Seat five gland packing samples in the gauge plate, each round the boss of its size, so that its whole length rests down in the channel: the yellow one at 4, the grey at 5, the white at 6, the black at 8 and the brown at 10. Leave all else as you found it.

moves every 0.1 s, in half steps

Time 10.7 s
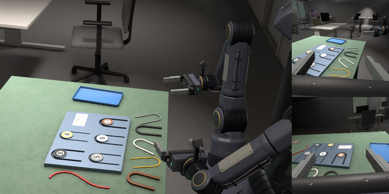C529 R539701652402507479479503598110e599629628 L538691534465507594594510534110e613632478

R502502499500500500494 L502502499
R499504496499498498500
R495510489501494496477
R485518479503488491500
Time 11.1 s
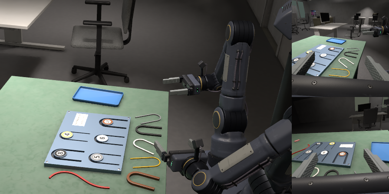C529 R538702651403510476476503597093e599629628 L538691534465507594594510534110e613632478

R478528467506482486466
R473536458507476483500
R469540453509472481472
R466542450510470478500
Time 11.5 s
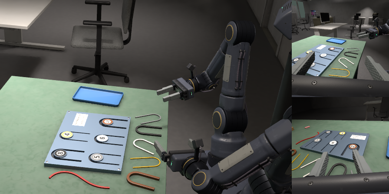C529 R532709643410522462461502592052e599629629 L538691534465507594594510534110e613632478

R468540449511472480475
R468540449513472481500
R468542449513472481488
R466542450515472481500
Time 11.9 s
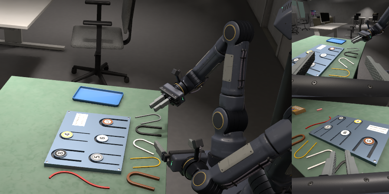C529 R525718631425538446442501582019e598630633 L538691534465507594594510534110e613632478

R469542451516472483500
R468542449516472485500
R466542450516472485500
R469538453517474487500
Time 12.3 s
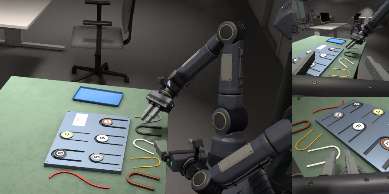C529 R517726621443553438426501568019e594633640 L538691534465507594594510534110e613632478

R470536455517474488500
R477528465514480492500
R487518477508488493500
R494510487505494496500
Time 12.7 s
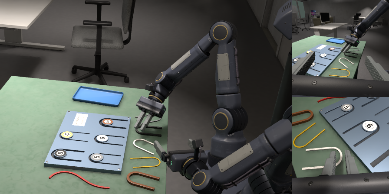C529 R512733612458564436417500555019e587636646 L538691534465507594594510534110e613632478

hold
R502502499
hold
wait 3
R506502500
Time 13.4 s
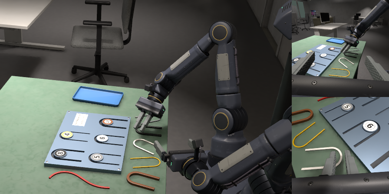C529 R511733612458564436417500555019e587637646 L538691534465507594594510534110e613632478

hold
hold
R500502500
hold
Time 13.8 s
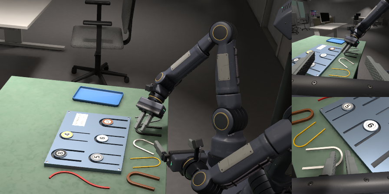C529 R512733612458564436417500555019e587636646 L538691534465507594594510534110e613632478

R501504498
R498510494
R495518491
R492530486
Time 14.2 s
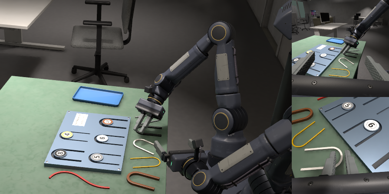C529 R511734612458564436417500555019e585637647 L538691534465507594594510534110e613632478

R488538483
R492536486
R495528491
R498520494
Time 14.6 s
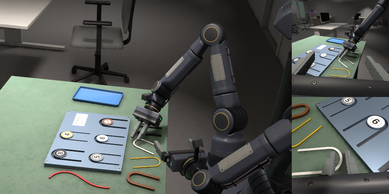C529 R509742608458564436416500555019e579642652 L538691534465507594594510534110e613632478

R499512496
hold
hold
R502502499500500500481
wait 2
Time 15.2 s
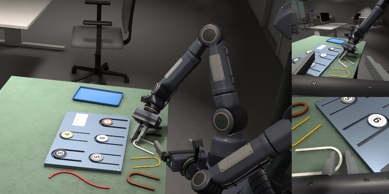C529 R509743608458564436417500555019e578643653 L538691534465507594594510534110e613632478

hold
hold
hold
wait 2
R504494499503500503500
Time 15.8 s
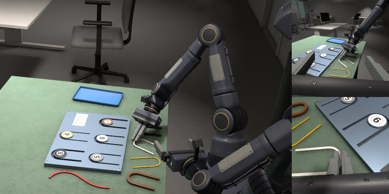C529 R508743608458564436417500555005e578643653 L538691534465507594594510534110e613632478

R506482498504500505500
R507468496507500510500
R510454493509500516500
R514436492513500521500
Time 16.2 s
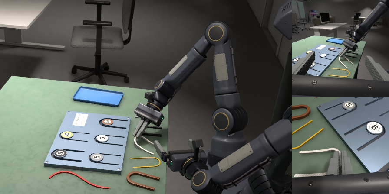C529 R510737607453564439417491555005e585638647 L538691534465507594594510534110e613632478

R516422489516498525500
R517418487518498526500
R516418489516498526500
R512426490514492525500e571482422
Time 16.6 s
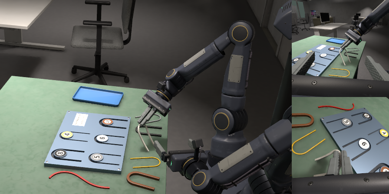C529 R513719605441561447420468552005e604629630 L538691534465507594594510534110e613632478

R505442490510486520500e545492447
R498460492508482514500e517496480
R493474492505476511500e494500508
R488490493502470506500
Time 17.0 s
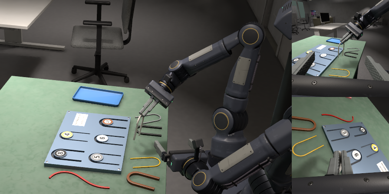C529 R513709603442558443419456538005e608628625 L538691534465507594594510534110e613632478

R484500494501466502500
R482504495500466500500
R484506494500468500500
R488504493498472501500
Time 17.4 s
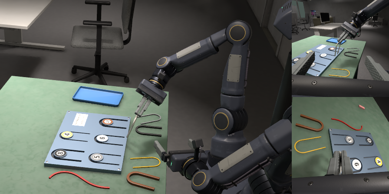C529 R509709602457558430412455516005e598631636 L538691534465507594594510534110e613632478

R490502495498478501500
R495502497500486500500
R498502499501492502500
R500502500501496502500
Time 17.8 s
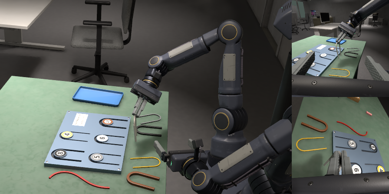C529 R507709601466557425411455506005e592633641 L538691534465507594594510534110e613632478

hold
hold
hold
hold
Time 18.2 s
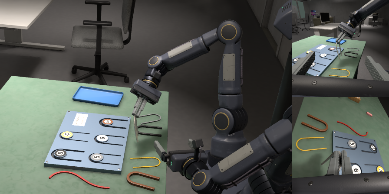C529 R507709601466557425411455505005e592633641 L538691534465507594594510534110e613632478

hold
hold
hold
hold
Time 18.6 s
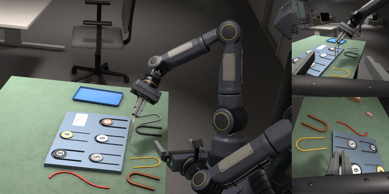C529 R507709601466557425411455505005e592633641 L538691534465507594594510534110e613632478

hold
R492504500
R481508499
R465512500499500498500
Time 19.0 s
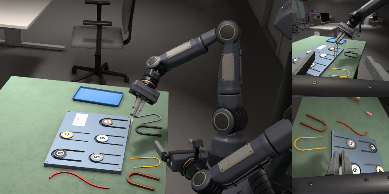C529 R505710601466557425411455505005e590634642 L538691534465507594594510534110e613632478

R451514502501500496500
R441514505500500494500
R437514504500500492500
R437516504499500490500
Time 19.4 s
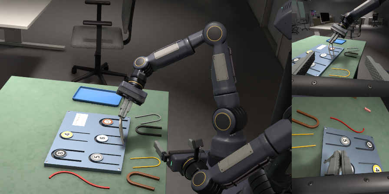C529 R492713602470559425409459505005e578641650 L538691534465507593594510534110e613632478

R439520504498502488500
R440526503500502487500
R442534503500500485500
R446540502498500486500
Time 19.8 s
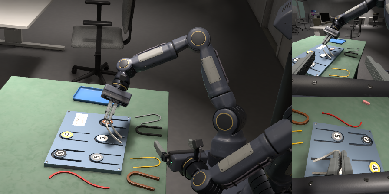C529 R480718602475561425406468505005e563649653 L538691534465507593594510534110e613632478

R452548502500500485500
R463552501500500485500
R470556503500502485500
R482554501498502488500e461542503
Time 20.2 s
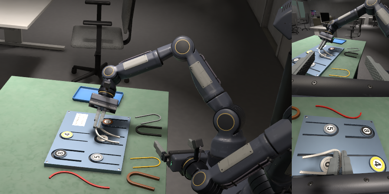C529 R470730603483563424402481505005e550660653 L538691534465507593594510534110e613632478

R492548500499500490500e472536504
R500532500500500494500e484520503
R506518500
R508508500
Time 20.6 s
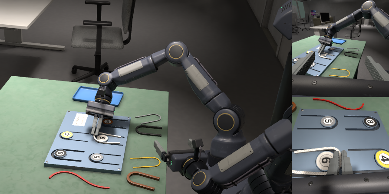C529 R469737603487564424401486506005e546665654 L538691534465507594594510534110e613632478

R506504500500500500510
R504502499500500500508
hold
hold
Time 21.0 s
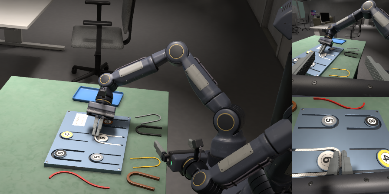C529 R469738603487564424401486506005e546665654 L538691534465507594594510534110e613632478

hold
hold
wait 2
R504496499
R508490498
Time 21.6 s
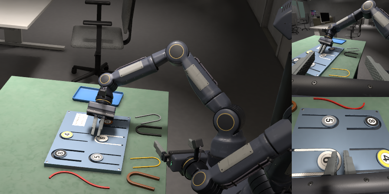C529 R469737603487564424401486506013e547664654 L538691534465507594594510534110e613632478

R519484494499498498500
R534480490499496498500
R556478483501494498500
R572480476501492496503
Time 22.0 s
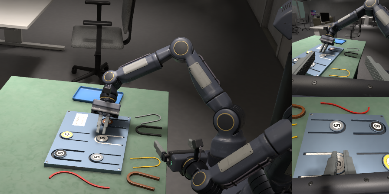C529 R476733601489564424401487503013e551659653 L538691534465507594594510534110e613632478

R587482470500488494500
R593484470500488494504
R595484469500488494500
R595486469500488494500
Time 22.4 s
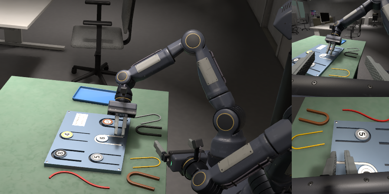C529 R496729594498564423400492495017e562650652 L538691534465507594594510534110e613632478

R595494469500488494500
R595502469500488494500
R593512468500488494500
R589518469500488494500
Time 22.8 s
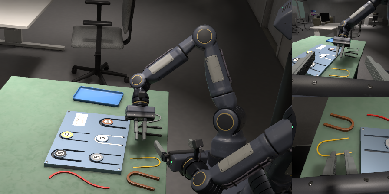C529 R514729588506564424401495488017e571643649 L538691534465507594594510534110e613632478

R582518473500490494500
R571516479501492496500
R554514484501494498500
R533510490499496498500
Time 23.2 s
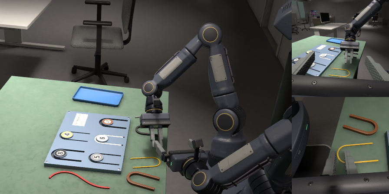C529 R531733583514565425402499481017e575640647 L538691534465507594594510534110e613632478

R515504495499496498500
hold
R502502499
hold
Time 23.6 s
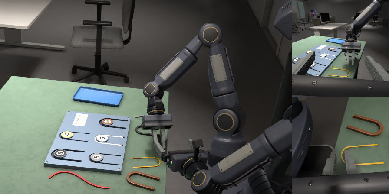C529 R533733582516564425402500479017e575641647 L538691534465507594594510534110e613632478

hold
R501508496e498506507
R503518491e488510510
R506530484
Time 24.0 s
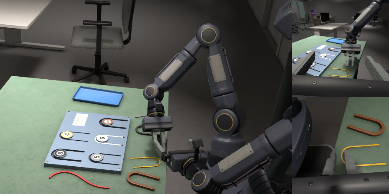C529 R533736581516564425402500479017e573642648 L538691534465507594594510534110e613632478

R504536480
R503534482
R505528488
R504522493
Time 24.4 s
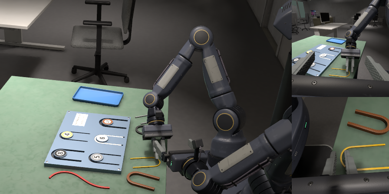C529 R534742577516564425402500479017e567646650 L538691534465507594594510534110e613632478

R501514496
hold
hold
R502500501500502500483
